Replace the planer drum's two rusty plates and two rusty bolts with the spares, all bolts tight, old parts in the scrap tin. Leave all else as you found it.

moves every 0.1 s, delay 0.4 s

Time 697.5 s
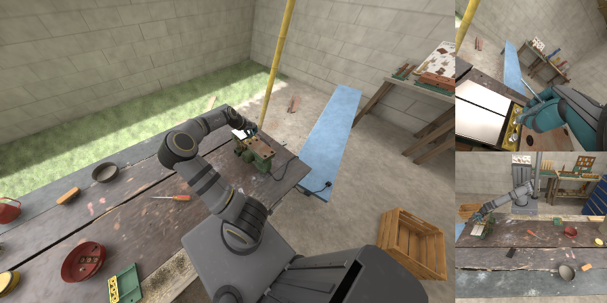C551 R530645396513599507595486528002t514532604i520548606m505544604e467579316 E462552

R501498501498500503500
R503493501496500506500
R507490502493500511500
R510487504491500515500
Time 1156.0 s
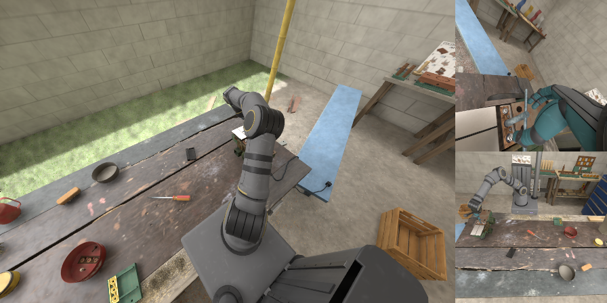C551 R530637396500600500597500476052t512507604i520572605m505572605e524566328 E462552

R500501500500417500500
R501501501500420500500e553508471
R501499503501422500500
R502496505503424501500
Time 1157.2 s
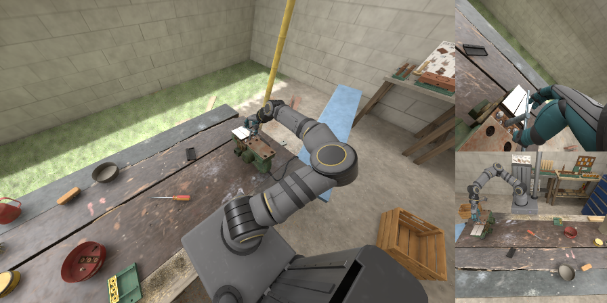C551 R530636398503600499438503578052t512507604i520572605m505572605e565579304 E462552

R501496499500554500500
R501493498500573500500e499439448
R500491497500581501500e474417453
R499492496501583501500e442403467
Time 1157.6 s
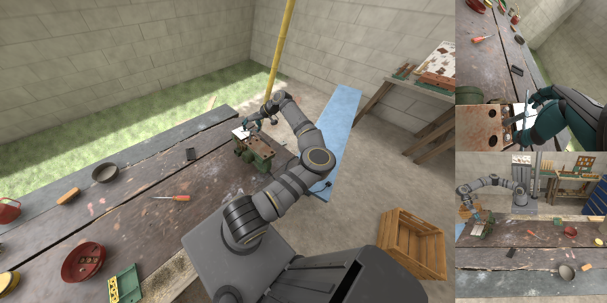C551 R530637398500600500404500527052t512507604i520572605m505572605e565594316 E462552

R499493496501583501500
R499493496501583500500
R500489497502584500500
R501487499504586499500e424473517
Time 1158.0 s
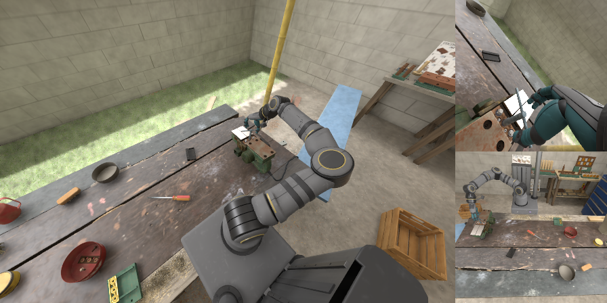C551 R530635398502600499437502578052t512507604i520572605m505572605e566580304 E462552

R501486501505587498500e455496528
R501490501504588497500e478513542
R499494501502587497500e487526554
R497497500501587497500e489536561
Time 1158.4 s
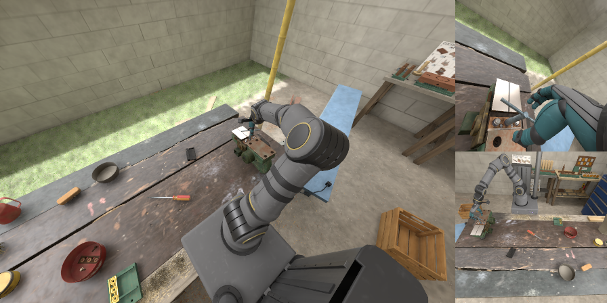C551 R530635396500600495518505598052t512507604i520572605m505572605e538553302 E462552

R496499499499587497500
R496501499499587498500
R495503499498577498500
R495507499498554498500
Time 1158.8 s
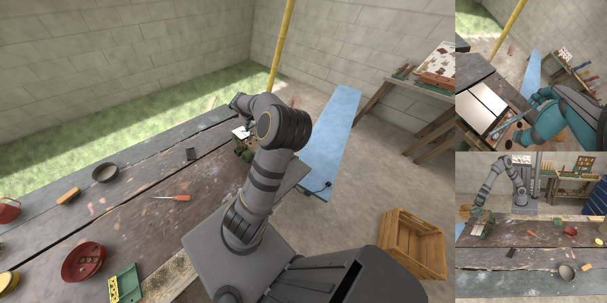C551 R530631396498600499588502548052t512507604i520572605m505572605e527554311 E462552

R496511499
R498516499e501516512
R499517499499504500500
hold
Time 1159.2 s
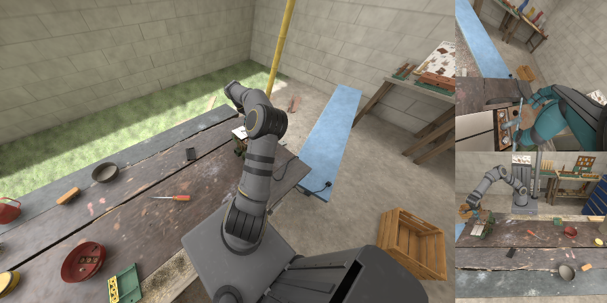C551 R530631396499600502592502461052t512507604i520572605m505572605e524567329 E462552

hold
hold
R500501500
hold
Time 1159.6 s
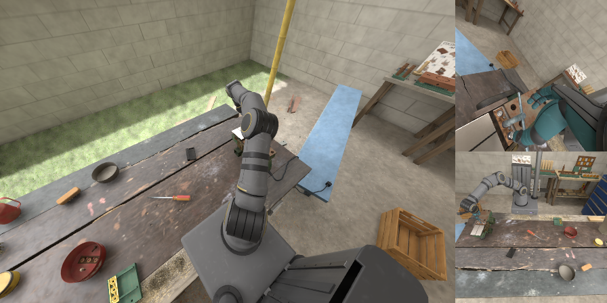C551 R529635396500600500579500439052t512507604i520572605m505572605e523574335 E462552

hold
hold
R501500500500475500500
R501499500500450500500
R502499499500429500500e511452455
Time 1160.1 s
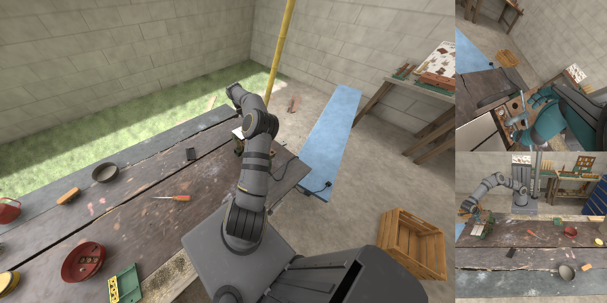C551 R529637396500600500579500439052t512507604i520572605m505572605e523575335 E462552

R502498499500419500500
R502499499500416500500
R501499499500414499500e511461440
R500500499500414499500
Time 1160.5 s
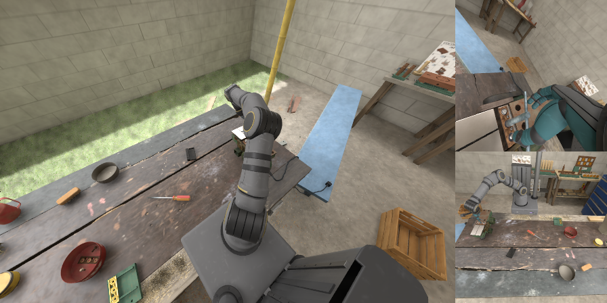C551 R530637396500600500593500462052t512507604i520572605m505572605e524571332 E462552

R500500499500414499500
R500501500500416500500e530493462
R500501501500419500500
R501499504501421501500
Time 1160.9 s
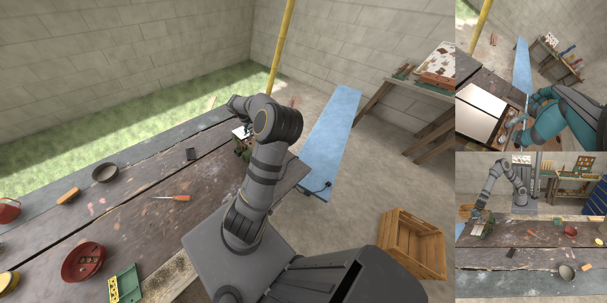C551 R531637397499600500589501546052t512507604i520572605m505572605e527557316 E462552

R502495506503422502500
R503492507503421503500e601594497
R504491506503419503500e578604513
R503494504502417503500e545598533
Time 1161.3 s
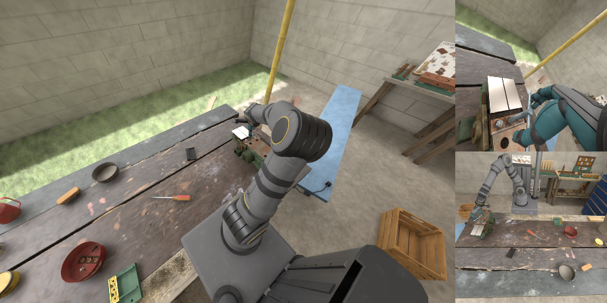C551 R530638396501600496521504598052t512507604i520572605m505572605e535552304 E462552

R501499502500415503500e512579551
R499502500500429504500
R498503499499453504500
R498501499499492503500
